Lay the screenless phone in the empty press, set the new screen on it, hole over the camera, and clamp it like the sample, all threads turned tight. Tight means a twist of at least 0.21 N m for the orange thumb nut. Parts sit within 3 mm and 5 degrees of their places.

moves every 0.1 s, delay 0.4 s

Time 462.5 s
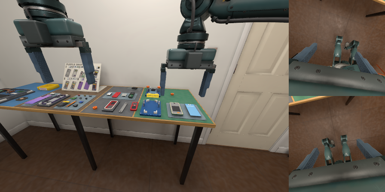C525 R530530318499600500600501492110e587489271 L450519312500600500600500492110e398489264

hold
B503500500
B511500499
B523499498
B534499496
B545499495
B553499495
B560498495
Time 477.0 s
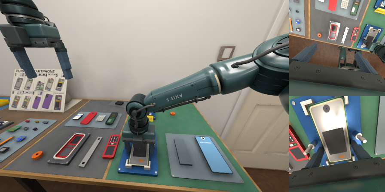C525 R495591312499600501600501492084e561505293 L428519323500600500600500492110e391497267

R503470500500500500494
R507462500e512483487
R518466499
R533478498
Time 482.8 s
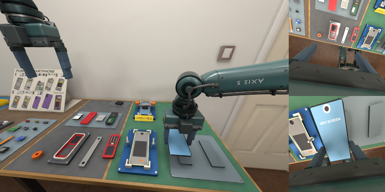C525 R527574310500600500600500492069e596504280 L428518323500600500600500492110e391497267

R464513503
R478522502
R491525501
R497522500
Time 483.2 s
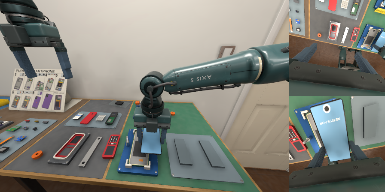C525 R504574312500600500600500492069e576502289 L428518323500600500600500492110e391497267

R500515500501500500500
R501509500
hold
hold
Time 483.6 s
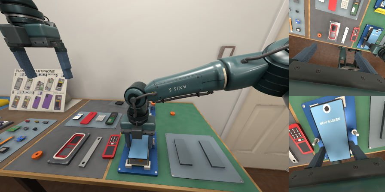C525 R495583312500600500600500492069e565506293 L428519323500600500600500492110e391497267

hold
R500501500
R501502501
R501504501
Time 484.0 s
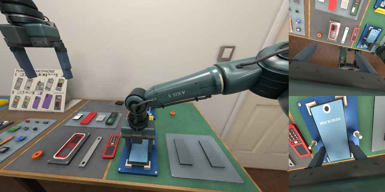C525 R495586312500600501600500492069e564508294 L428519323500600500600500492110e391497267

R500505500
R500506500
R500505500
R500504500
R500503500
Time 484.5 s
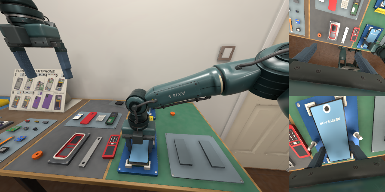C525 R495588313500600501600500492069e564508294 L428519323500600500600500492110e391497267

hold
R500501500500500500500
hold
hold
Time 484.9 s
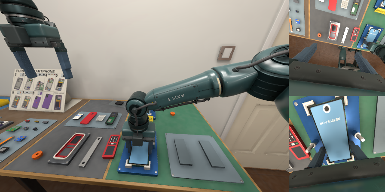C525 R495589313499600501600501492069e564509295 L428519323500600500600500492110e391497267

R500501500500500500510
R500501500500500500509
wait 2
R500494500 L502503503500498500460
R500482500 L505509509500495500460
R504470502500501500500 L509516517500491500460
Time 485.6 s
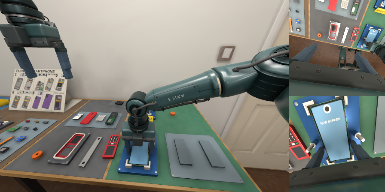C525 R495590313500600501600501492078e564509295 L428519323500600500600500492110e391497267

R510463505500502500500e512484489 L513522523500486500460
R521467510500504500500e520486488 L515525525500483500464
R535477516500506500500e530493489 L515526526500482500500
R546487520499507500500e536499490 L515526527501482500500
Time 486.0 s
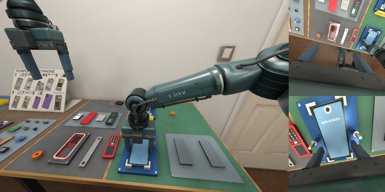C525 R496585313500600501600501492078e565508294 L429521325500600500600500497093e392497268

R550492522499508500500e537502489 L515526527501482500500
R551493523500509500500e535504489 L515526526500482500500
R551494523500509499500e532504488 L515525526500482500500
R552494523500508499500 L515526527501481500500
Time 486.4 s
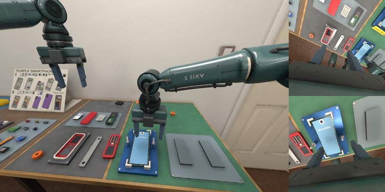C525 R507573318499600501599501485078e573503290 L435531336500600499598500521057e396497275

R551493522500508500500 L515526527501482499500e514512523
R551493523500508500500 L515526527500482499500
R551494523500508499500 L515526526500482500500
R552494522500508499500 L515525526501482500500e518516522
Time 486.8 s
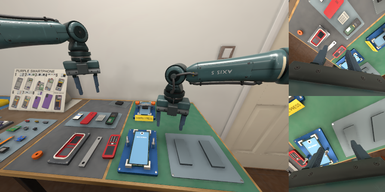C525 R528570327499600500596501473078e588505285 L441542347499600499588501547052e403498283

R552493523500509499500e513505492 L515525526501482500500e518519522
R551493523500509499500e510504495 L515526527500482500500e522517521
R550493523500508500500e507505498 L515526527500482500500
R551494523500508500500 L515526527501482500500
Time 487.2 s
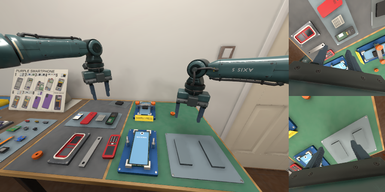C525 R550567337499600500593501462078e599508281 L448554358500600499573501569052e411503292

R551494523500508499500 L515525526501482500500
R545494520500507499500 L514523523501484500500e524524517
R535495516500505499500 L511519519500488500500e522523513
R522497510500503499500 L507513513500493500500
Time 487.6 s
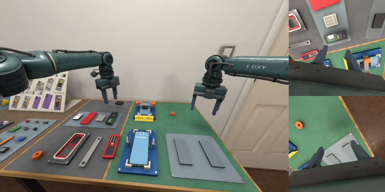C525 R572564346499600500587501451078e604510278 L454564370500600499552501585052e420510301

R510498504 L503505506
hold
hold
hold
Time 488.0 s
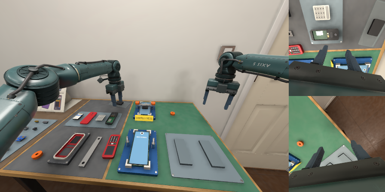C525 R589562354500600499582500443078e603513280 L459573379500600499533501594052e431520308

B504501500
B514505500
B529510500
B543515500
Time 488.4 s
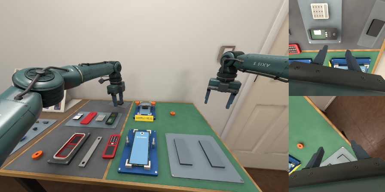C525 R591561354500600500582500443078e603514281 L459574379500600500532500595052e433521309

B552518500
R500501501 L500501501 B554518500
B550517500
B541514500
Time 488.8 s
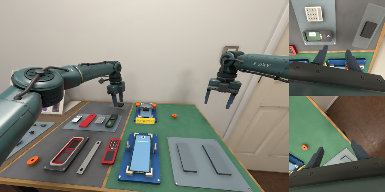C525 R591561354500600500582500443078e604514279 L459574379500600500532500595052e434521307

B528510500
B512504500
hold
hold
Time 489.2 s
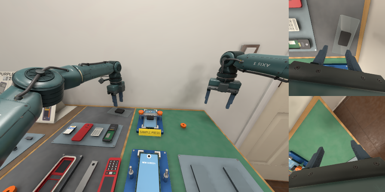C525 R591562354500600499582500443078e604514278 L459574379500600500532500595052e434521307

hold
hold
hold
hold
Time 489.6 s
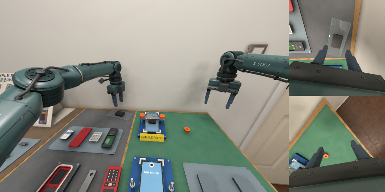C525 R591561354500600500582500443078e603514281 L459574379500600500532500595052e433521310

L499509500
L499517501
L499521501
L499518501
L499512501
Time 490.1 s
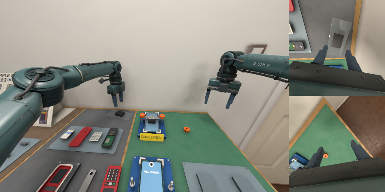C525 R591561354500600500582500443078e603514281 L459574379500600500532500595052e433521309

L499506501
L500502500
hold
L500500500
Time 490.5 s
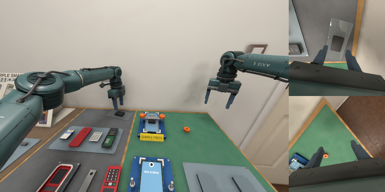C525 R591561354500600500582500443078e603514281 L459581380500600500532500595052e432524310

hold
L500502500
L500511500500500499500
L500521500
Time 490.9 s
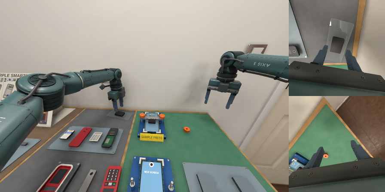C525 R591561354500600500582500443078e603514281 L459583380500600500532500595052e432525310

L500526500
L500523500
L500513500
hold
hold
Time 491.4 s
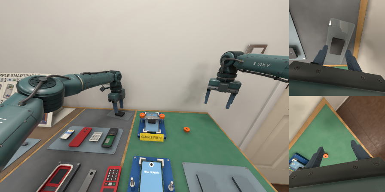C525 R591561354500600500582500443078e603514281 L459588380500600500532500595052e431527311

L500500500500500500460
L500500500500500500460
L500500500500500500460
L500500500500500500460
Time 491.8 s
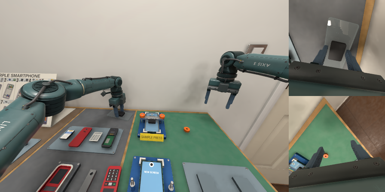C525 R591561354500600500582500443078e603514281 L459594380500600500532500595052e430530311

L500500500500500500490
L500500500500500500490
L500498500500500500490
L500490500e502492498
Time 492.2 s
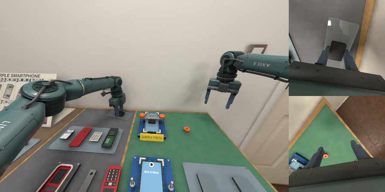C525 R591561354500600500582500443078e603514281 L459594380500600500532500595040e430530311

L500480500
L500475500
L500477500
L500486500
hold
L500499500
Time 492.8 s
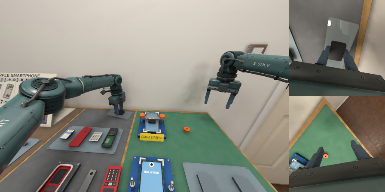C525 R591561354500600500582500443078e603514281 L459590380500600500532500595040e431527311

hold
L501498500
L501489499
L501478498500501500500
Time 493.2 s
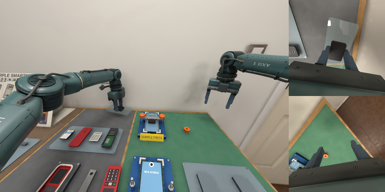C525 R591561354500600500582500443078e603514281 L459584380500600500532500595040e431525310

L504471491501505500500
L508473481500509500500
L514482468500514500500e479476486
L519492458500517500500e477477485
L521498453500518500500e477481485
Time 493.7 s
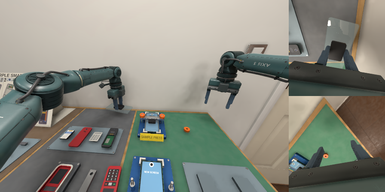C525 R591561354500600500582500443078e603514281 L459579380501600500532500595040e432523310

L522500452499518500500e482487488
L522500452499519500500e486489489
L522500452499519500500e490490490
L522500453499518500500
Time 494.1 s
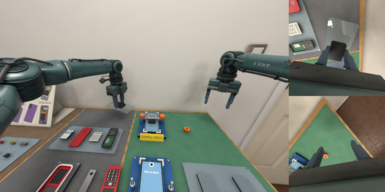C525 R591561354500600500582500443078e603514281 L465572368500600501550499587040e424514304

L523500453499518500500
L522500453500518500500
L522500452500519500500
L522500453499519500500e505491497
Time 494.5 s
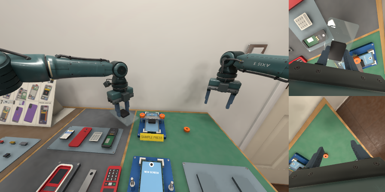C525 R591561354500600500582500443078e603514281 L474571348500600500571500570040e417509299

L522500453499519500500e509490497
L522500453500518500500e512491499
L522500453500518500500e514492500
L522500453499518500500e518491501
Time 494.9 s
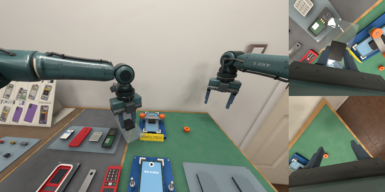C525 R591561354500600500582500443078e603514281 L484571328500600501587500549040e416506297

L522500453499518500500e521492501
L521501455499518500500e523492501
L519503459499516500500
L514512469500512500500
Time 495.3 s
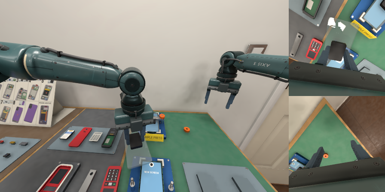C525 R591561354500600500582500443078e603514281 L493572308500600501597500523040e421502296

L509522481500507500500
L504525492
L501521498
L500514500
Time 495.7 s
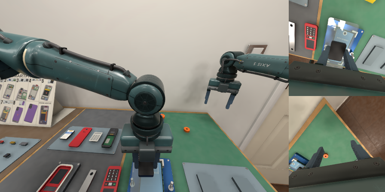C525 R591562354500600500582500443078e603514281 L502572289500600500600500498040e430499297

L500508500
hold
hold
hold
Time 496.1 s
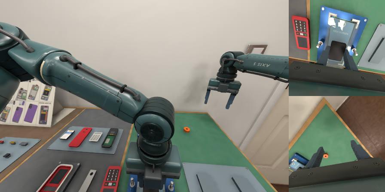C525 R591562354500600500582500443078e603514281 L505581284500600500600500491040e436501299

L501503502
L502505503501499499500
L502506502
L500505501
L500505500
